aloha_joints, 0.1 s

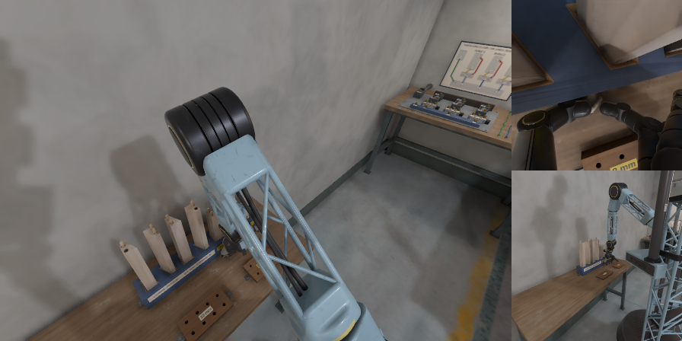R joints -37 45 -15 127 -10 -5 108, 592 191 7, 30 -4 -95, 33 -93 14, 12, tips 0 -21 157, 30 125 157, 0 14 160, -30 125 157. Torso joints 466. Base. Camera 24 193 908, 76 -10 -64, -13 -99 0
[-0.654, 0.782, -0.267, 2.218, -0.180, -0.093, 1.878, 0.08, 0.000, -0.021, 0.157, 0.030, 0.125, 0.157, 0.000, 0.014, 0.160, -0.030, 0.125, 0.157, 0.466, 0.000, 0.000, 0.000]

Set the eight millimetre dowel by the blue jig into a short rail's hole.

[-0.660, 0.787, -0.273, 2.216, -0.178, -0.094, 1.879, 0.03, 0.000, -0.017, 0.158, 0.030, 0.126, 0.157, 0.000, 0.010, 0.160, -0.030, 0.125, 0.157, 0.466, 0.000, 0.000, 0.000]
